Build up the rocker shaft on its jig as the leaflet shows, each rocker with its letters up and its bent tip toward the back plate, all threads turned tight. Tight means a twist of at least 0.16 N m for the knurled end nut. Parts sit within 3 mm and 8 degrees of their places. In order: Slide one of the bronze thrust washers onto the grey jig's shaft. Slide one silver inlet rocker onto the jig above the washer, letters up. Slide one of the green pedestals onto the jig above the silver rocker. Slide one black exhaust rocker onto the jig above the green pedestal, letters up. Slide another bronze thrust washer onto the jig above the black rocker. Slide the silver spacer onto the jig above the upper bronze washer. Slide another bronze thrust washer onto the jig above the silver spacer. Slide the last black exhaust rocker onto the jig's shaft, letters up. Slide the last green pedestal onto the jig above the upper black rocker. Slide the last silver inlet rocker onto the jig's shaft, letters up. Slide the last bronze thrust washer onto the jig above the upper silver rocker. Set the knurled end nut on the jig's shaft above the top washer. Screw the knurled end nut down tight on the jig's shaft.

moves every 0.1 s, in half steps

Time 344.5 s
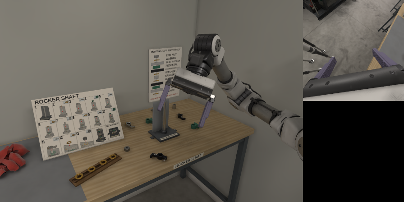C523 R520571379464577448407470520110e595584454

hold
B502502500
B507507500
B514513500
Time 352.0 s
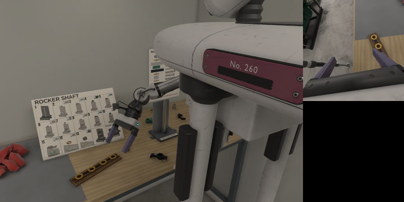C523 R465628428457573447432512572110e575556470

R484530549504504505460
R478546577505506507460
R473560596505508509500
R468566602506510510460
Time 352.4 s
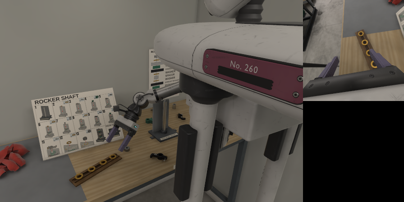C523 R460639445450572452435506576086e575565473

R471562599508508510460
R478548577507506506469
R486532553504506505500
R491516527
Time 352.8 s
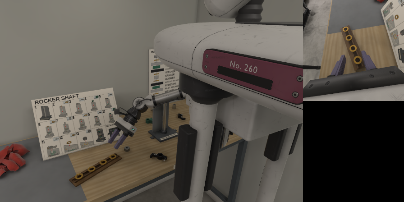C523 R455649460444571456438500579048e573576475

R497506510
hold
hold
hold
hold
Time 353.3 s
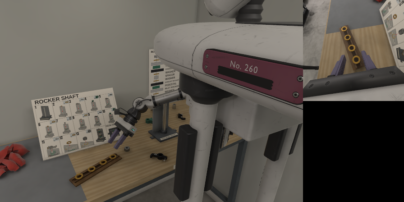C523 R455649460444571457439500579048e572577475

R495522498
R492544497
R492552497
R496550500
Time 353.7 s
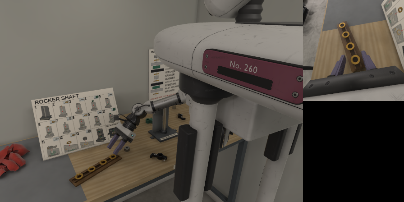C523 R454656460444571457438500579048e570581476

R498546501
R500540500
R500526500
R500512500
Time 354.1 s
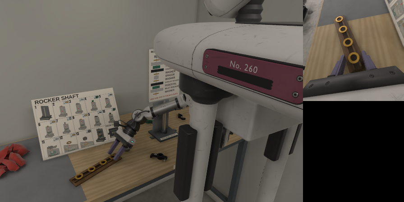C523 R454665460444571457438500579048e569587476

hold
hold
R500500500500500500478
hold
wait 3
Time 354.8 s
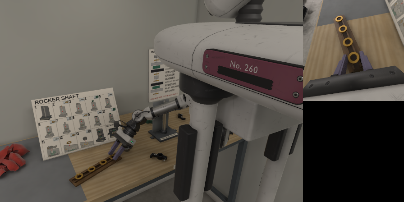C523 R454665460444571457438500579033e569587476

hold
hold
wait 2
Re511522496
Re518546491
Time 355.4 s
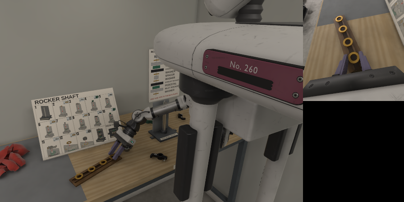C523 R454665460444571457438500579032e570589476

Re519552488
Re517552487
R503482501e515540488
R508458505500502500500e521504492
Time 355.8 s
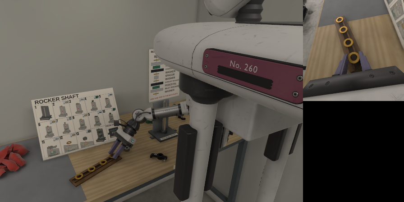C523 R454662460444571457439500579032e573599473

R518442514500508496500e523464498
R528436523501516491500e529440497
R544436537502528484500e539422491
R559440548504538481500e549402483
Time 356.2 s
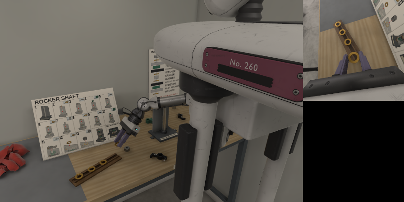C523 R462649467445576467452503588032e580588472

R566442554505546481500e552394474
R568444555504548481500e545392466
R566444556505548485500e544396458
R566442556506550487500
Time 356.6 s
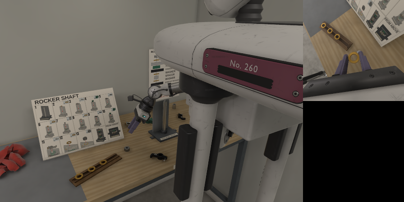C523 R474638477446583487482504598032e591565465

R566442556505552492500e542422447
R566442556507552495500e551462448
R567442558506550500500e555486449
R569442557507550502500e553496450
